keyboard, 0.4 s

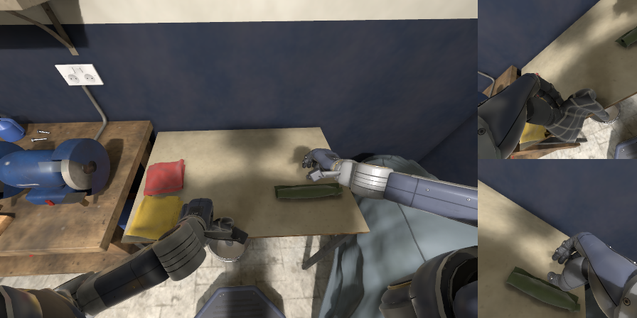R 232 514 380, -15 97 21, -5 -22 97, 24, tips 15 27 125, 21 66 126, 4 67 125, -13 66 121, -27 69 109. L -89 540 213, 0 100 6, 6 5 -100, 0, tips 15 -40 124, 21 -57 124, 4 -53 127, -13 -49 121, -27 -51 109. Base. Head -3 50. Camera 1504, 0 77 64, 100 0 0

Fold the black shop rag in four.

L> d2 f42 s26 k1
